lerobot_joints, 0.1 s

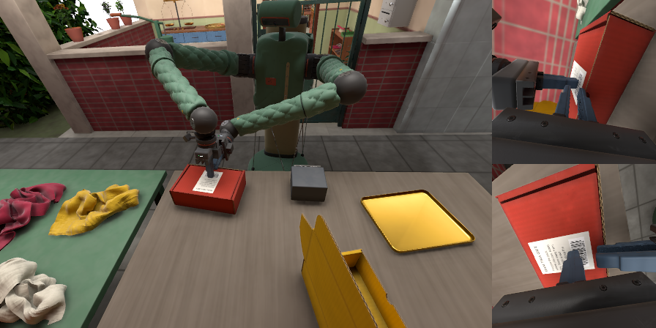R joints 114 29 -120 86 106 -69 -40, 908 -141 86, 15 0 -99, -99 -1 -15, 0. L joints 101 12 -113 103 14 -86 22, 858 -143 90, 99 1 -17, -17 0 -99, 14. Torso joints 459. Base. Camera 1466 176 635, -74 -23 -63, -25 97 -6
{"right_j1.pos": 114.1, "right_j2.pos": 29.5, "right_j3.pos": -120.0, "right_j4.pos": 86.3, "right_j5.pos": 105.5, "right_j6.pos": -69.0, "right_j7.pos": -40.3, "right_grip.pos": 0, "left_j1.pos": 100.7, "left_j2.pos": 11.5, "left_j3.pos": -113.0, "left_j4.pos": 103.4, "left_j5.pos": 14.4, "left_j6.pos": -85.8, "left_j7.pos": 22.2, "left_grip.pos": 13, "t1.pos": 459.0, "forward.pos": 0.0, "left.pos": 0.0, "turn_left.pos": 0.0}

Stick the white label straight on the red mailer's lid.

{"right_j1.pos": 114.3, "right_j2.pos": 30.5, "right_j3.pos": -120.0, "right_j4.pos": 88.8, "right_j5.pos": 105.3, "right_j6.pos": -69.3, "right_j7.pos": -38.9, "right_grip.pos": 0, "left_j1.pos": 100.6, "left_j2.pos": 11.5, "left_j3.pos": -112.9, "left_j4.pos": 103.2, "left_j5.pos": 14.7, "left_j6.pos": -85.5, "left_j7.pos": 22.1, "left_grip.pos": 15, "t1.pos": 458.4, "forward.pos": 0.0, "left.pos": 0.0, "turn_left.pos": 0.0}
